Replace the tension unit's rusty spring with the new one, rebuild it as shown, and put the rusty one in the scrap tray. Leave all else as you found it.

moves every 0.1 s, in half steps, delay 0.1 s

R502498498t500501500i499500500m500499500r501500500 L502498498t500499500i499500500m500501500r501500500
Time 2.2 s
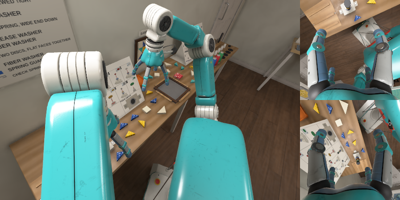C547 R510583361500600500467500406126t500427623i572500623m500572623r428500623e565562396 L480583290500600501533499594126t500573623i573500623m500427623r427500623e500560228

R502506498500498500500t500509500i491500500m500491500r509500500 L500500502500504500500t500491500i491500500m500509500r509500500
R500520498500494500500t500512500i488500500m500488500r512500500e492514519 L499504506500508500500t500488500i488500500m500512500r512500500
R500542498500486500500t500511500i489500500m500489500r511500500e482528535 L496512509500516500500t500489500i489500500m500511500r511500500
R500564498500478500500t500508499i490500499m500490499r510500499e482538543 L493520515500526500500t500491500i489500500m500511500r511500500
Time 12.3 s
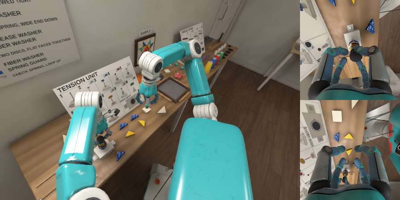C547 R509618360501600500506500400034t500476623i523500623m500523623r477500623e560575411 L464636323500600499598500483026t500520622i516500620m500480622r466500624e477587251

L515500458t500503501r517500495
L494500452t500505502m500511497r514500496
L476502462m500518495r503500499
L460502485m500519495r497500501
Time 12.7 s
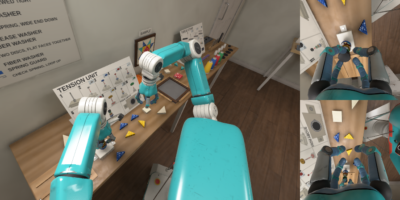C547 R510618360500600500506500400034t500476623i523500623m500523623r477500623e560575411 L465635316500600501598500482039t500521622i526500624m500469625r484500620e475586244

L452504506i490500497m500516495
L462506524i483500496m500507498
L487502540i481500495m500498501r498500501
L508500545t500492498i485500495m500495502
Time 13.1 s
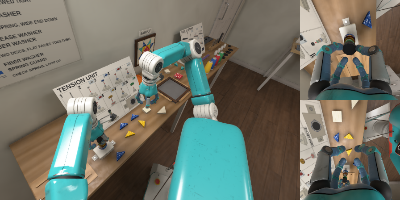C547 R510618359500600500506500400034t500476623i523500623m500523623r477500623e560575411 L459635320501600500598499482034t500533625i521500622m500485620r481500621e475589250

L527504537t500486496i493500497m500494502e515492526
L542502513t500486496i502500501r503500499
L551498493t500489496i505500502r510500497
L540500476t500498499i506500502r517500495
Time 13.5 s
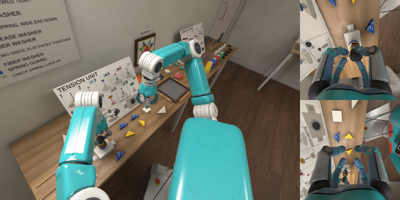C547 R509618360500600500506500400034t500476623i523500623m500523623r477500623e560575411 L464635323500600499598500483027t500520622i515500620m500479622r466500625e477586251

L515500458t500503501m500504499r517500495
L494500452m500512497r513500495
L476502462t500503501m500519495r502500499
L462502487m500519494r497500501
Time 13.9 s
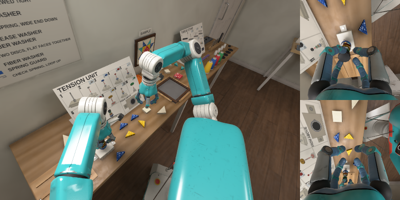C547 R510618360500600500506500400034t500476623i523500623m500523623r477500623e560575411 L465635316500600501598500482038t500521622i526500623m500469625r484500619e475586244

L451504508i490500498m500516495
L462504524t500501500i483500496m500507497r496500502
L487502538i482500495m500498501
L508502545t500492498i485500495m500494502
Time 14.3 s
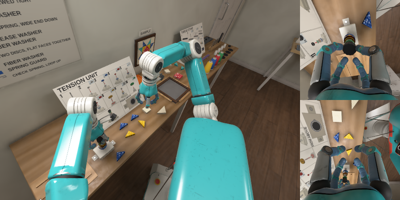C547 R510618359500600500506500400034t500476623i523500623m500523623r477500623e560575411 L459635318501600500598499482032t500531624i524500623m500486619r480500621e475589250

L527504537t500491498i497500499m500497503
L540502513t500491497i498500499m500504499r511500496
L551500493t500494497i496500498m500510496r520499493e506480481
L540498476t500500501i509500503m500494502r510500499
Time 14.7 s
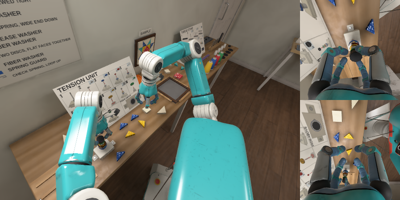C547 R509618360501600500506500400034t500476623i523500623m500523623r477500623e560575411 L464635323500600499599500483028t500523622i515500620m500482622r467500624e477587251

L521500460m500496501r509500499
L500500455t500502502m500504499r505500500
L475502464t500501500m500512497r501500500
L464502488m500513497r499500500
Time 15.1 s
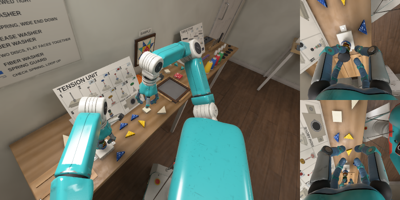C547 R510618360500600500506500400034t500476623i523500623m500523623r477500623e560575411 L465635316500600501598500482042t500524624i526500624m500468625r478500623e475586244

L462502512i494500499r498500500
L483504523i488500497m500502499
L510502521i487500497m500499500
L520498513i491500498
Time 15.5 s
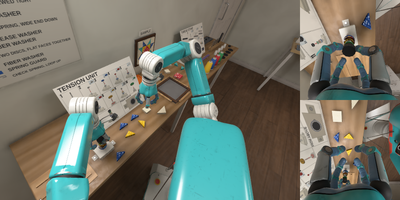C547 R509619360500600500506500400034t500476623i523500623m500523623r477500623e560575411 L461635318500600500598500483035t500526623i526500624m500478622r476500623e475587248

Lt500498500
Li500500501
Li502500500
Li502500500
Li502500500
hold
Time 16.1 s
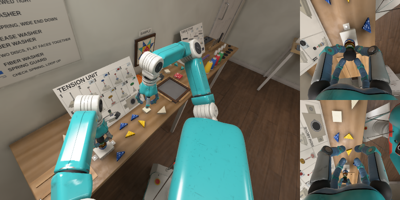C547 R509618360500600500506500400034t500476623i523500623m500523623r477500623e560575411 L463636319500600500598500483034t500524623i523500623m500476623r476500623e475587248

L502494498
hold
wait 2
Lt500495500i496500500m500504500r505500500
hold
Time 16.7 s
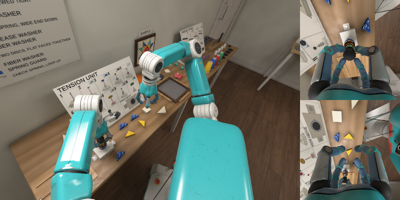C547 R509618360500600500506500400034t500476623i523500623m500523623r477500623e560575411 L463635319500600500598500483034t500524623i524500623m500476623r476500623e476587248

Lt500494500i495500500r505500500
Lt500499499i498500499m500501499r502500499
Lt500494497i491500496m500509496r509500496
Lt500489494i484500492m500516492r516500492
Lt500487493i481500490m500519491r519500490
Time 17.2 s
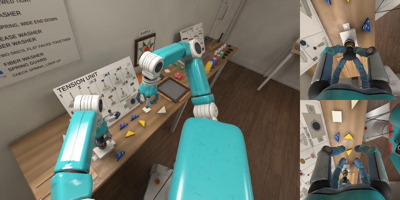C547 R509618360500600500506500400034t500476623i523500623m500523623r477500623e560575411 L463635319500600500598500483027t500519623i520500623m500479622r480500623e475587248

hold
L502496498500476500500t500488494i482500491
L502496500500432500500e512484501
L502496500500400502500
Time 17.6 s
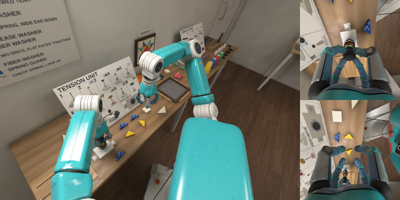C547 R509619360501600500506500400034t500476623i523500623m500523623r477500623e560575411 L463635319501600500600499505025t500518622i520500622m500479622r481500622e476586249

L502496500500388502500
L500496498500388502500
L500496498500386502500e520476504
L500496498502386502500
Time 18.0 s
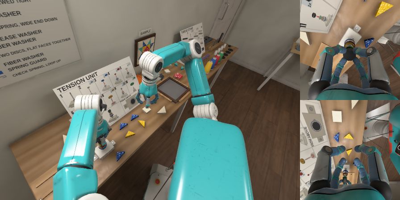C547 R509618360500600500506500400034t500476623i523500623m500523623r477500623e560575411 L463635320500600500563500577025t500519622i520500622m500480622r481500622e480581250

L500496498502388502500
L500496498500388500500e525476510
L502496498500386500500
L502496498500386502500
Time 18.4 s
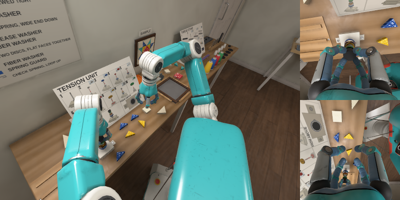C547 R509619360501600500506500400034t500476623i523500623m500523623r477500623e560575411 L462635320500600500485500599025t500519622i520500622m500480622r481500622e485576251

L502496498500388502500
L504496499500388502500e528478514
L504494499500386500500
L504494499500386500500e513490507
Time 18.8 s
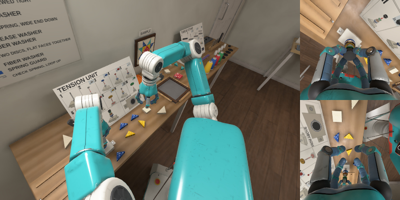C547 R509618360500600500506500400034t500476623i523500623m500523623r477500623e560575411 L462635320500600500417500555025t500519622i520500622m500480622r481500622e490572254

L504496499500388502500e502500500
L504496499500388502500e498502500
L504498499500386500500e498502500
L504496499500386500500e500500502
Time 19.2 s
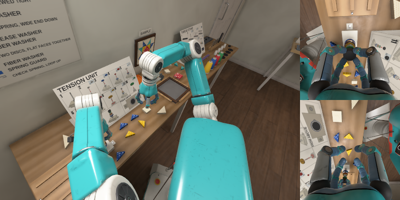C547 R509619360501600500506500400034t500476623i523500623m500523623r477500623e560575411 L462635319500600500403500476025t500519622i520500622m500480622r481500622e490572254

L504496499500386500500e500500502
L504496499500388500500e498500502
L504498499500386500500
L504496501500412500500
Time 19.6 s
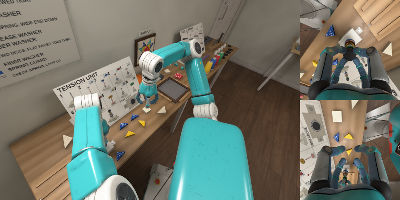C547 R509618360500600500506500400034t500476623i523500623m500523623r477500623e560575411 L462635319500600500461500408025t500519622i520500622m500480622r481500622e491571254

L504490501500456500500
L504488501500488500500
hold
Lt500490495i485500493m500514493r514500493
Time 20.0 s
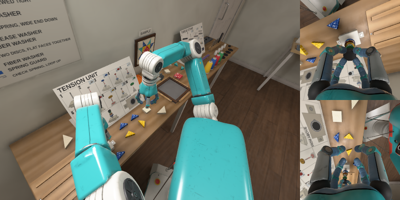C547 R509618360500600500506500400034t500476623i523500623m500523623r477500623e560575411 L462634319500600500472500404025t500519622i520500622m500480622r481500622e493570255

Lt500492497i487500495m500513495r512500495
L500498498i488500495m500512495
L500490498
L499478496r512500495
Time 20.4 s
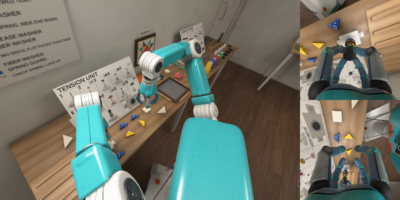C547 R509618360500600500506500400034t500476623i523500623m500523623r477500623e560575411 L462633319500600500472500404026t500519623i520500622m500479622r481500622e493570255

L495472493500504500500e494502490
L490480490500508500500e487506487
L482490482500516500500e478512479
L474496472500526500500e474514472
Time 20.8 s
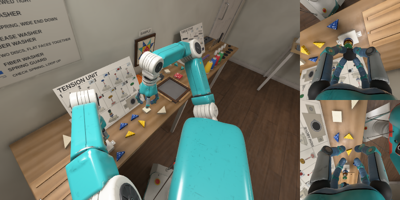C547 R509618360500600500506500400034t500476623i523500623m500523623r477500623e560575411 L460630317500600500465500406026t500519623i520500622m500479622r481500622e490571252

L467500464500534500500e474514468
L464502461500536500500
L464502461500536500500
L464502461500536500500
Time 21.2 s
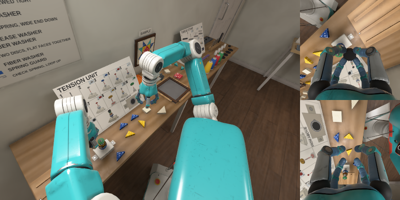C547 R509618360500600500506500400034t500476623i523500623m500523623r477500623e560575411 L452631309500600500443500418026t500519623i520500622m500479622r481500622e485574245

L467504464500536500500
L469508466500536500500
L472512469500538500500
L474518472500536500500
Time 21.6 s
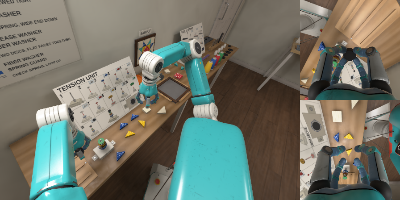C547 R509618360500600500506500400034t500476623i523500623m500523623r477500623e560575411 L445633302500600500422500437026t500519623i520500622m500479622r481500622e481577240

L477522474500536500500
L479528477500536500500
L482532480500536500500
L484536480500536500500
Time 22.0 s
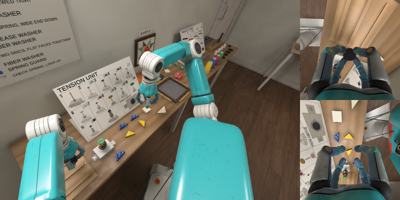C547 R509618360500600500506500400034t500476623i523500623m500523623r477500623e560575411 L440639297500600500408500460026t500519623i520500622m500479622r481500622e477582236

L485536482500536500500
L487536485500536500500
L489534485500534500500
L490534488500530500500
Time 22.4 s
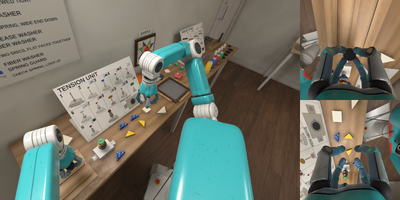C547 R509618360500600500506500400034t500476623i523500623m500523623r477500623e560575411 L436648294500600500401500488026t500519623i520500622m500479622r481500622e473586233

L494538490500520500500
L497544495
L498540498500502502500
L502528500
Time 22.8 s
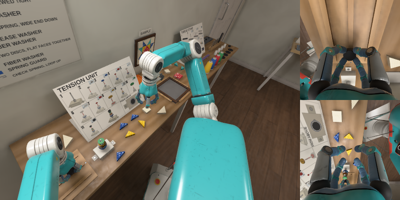C547 R509618360500600500506500400034t500476623i523500623m500523623r477500623e560575411 L435657293500600500400500495026t500519623i520500622m500479622r481500622e471590232

L502514500
hold
L500500498t500491496i486500494m501513495
Lt500490495i484500492m501515493r514500493
Lt500488494i482500491m501517492r516500492
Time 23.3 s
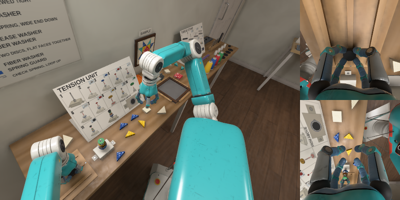C547 R510618360500600500506500400034t500476623i523500623m500523623r477500623e560575411 L435659293500600500400500495028t500520623i521500623m500479623r480500623e471591232

Lt500494497i491500496m500509496r509500496
Lt500501500i500500501m500500501r500500501
Lt500502500i502500500m500498500r498500500
Lt500503500i503500500m500497500r497500500
Lt500503500i503500499m500497499r497500499
Lt500503500i503500500r497500500
Lt500503500i502500500m500499500
Lm500499501r498500501
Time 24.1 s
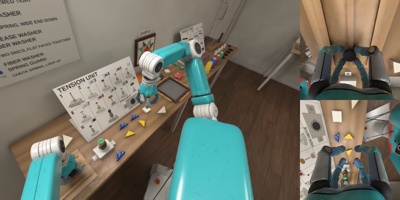C547 R509618360500600500506500400034t500476623i523500623m500523623r477500623e560575411 L435659293500600500400500495035t500524623i524500622m500476622r476500622e471591232

L502486500t500508501i507500501m500493501r492500501
L502472500
L505448503
L512424511e519470506
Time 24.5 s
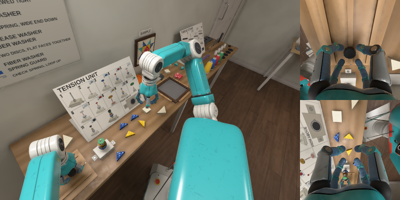C547 R509618360500600500506500400034t500476623i523500623m500523623r477500623e560575411 L436654293500600500400500495047t500531623i530500623m500470623r470500623e472589232

L524408522i502500500e525462518
L537408535m500499500e526462528
L550420550
L562438563
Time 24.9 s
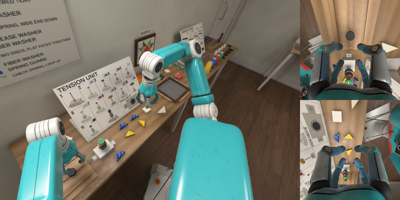C547 R509618360500600500506500400034t500476623i523500623m500523623r477500623e560575411 L443636300500600500400500495049t500531624i532500623m500469623r469500623e477582237

L571460569
L574480572
L568498564
L554512551
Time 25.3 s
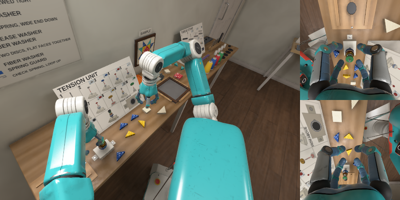C547 R510618360500600500506500400034t500476623i523500623m500523623r477500623e560575411 L458631315500600499400500495050t500531624i532500623m500468623r469500623e482578247

L534534532
L517556516
L505564505e489514504
L502558500
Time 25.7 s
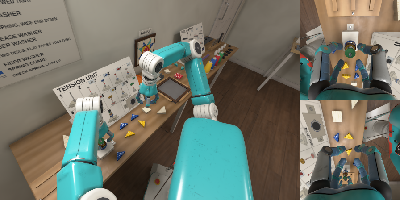C547 R509618360501600500506500400034t500476623i523500623m500523623r477500623e560575411 L462642319500600499400500495050t500531624i532500623m500468623r469500623e481580251

L502548498t500497499i497500499m500502499r503500499
L502540498t500493498i491500498m500508498r509500498
L500526498t500497499i497500499m500502499r503500499
Lt500494498i492500498m500508498r508500498
